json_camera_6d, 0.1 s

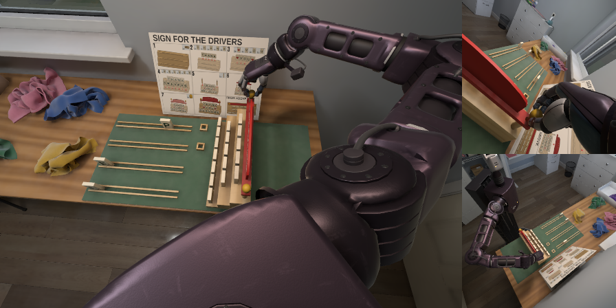R 68 -188 568, 0 44 90, -100 -7 3, 15, tips 13 27 105, 19 55 104, 3 56 104, -8 34 55, -18 32 50. Base. Head -32 64. Camera 656, 0 -44 -90
{"arm": {"position": [0.068, -0.188, 0.568], "rotation": [-0.074, 0.893, -0.443, -0.997, -0.067, 0.031], "gripper": 0.015, "thumb": [0.013, 0.027, 0.105], "index": [0.019, 0.055, 0.104], "middle": [0.003, 0.056, 0.104], "ring": [-0.008, 0.034, 0.055], "little": [-0.018, 0.032, 0.050]}, "base": [0.000, 0.000, 0.000], "head": [-0.559, 1.116]}

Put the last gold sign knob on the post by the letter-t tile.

{"arm": {"position": [0.067, -0.185, 0.571], "rotation": [-0.074, 0.893, -0.443, -0.997, -0.067, 0.031], "gripper": 0.001, "thumb": [0.012, 0.034, 0.104], "index": [0.018, 0.052, 0.104], "middle": [0.004, 0.053, 0.103], "ring": [-0.009, 0.033, 0.055], "little": [-0.018, 0.032, 0.050]}, "base": [0.000, 0.000, 0.000], "head": [-0.558, 1.116]}
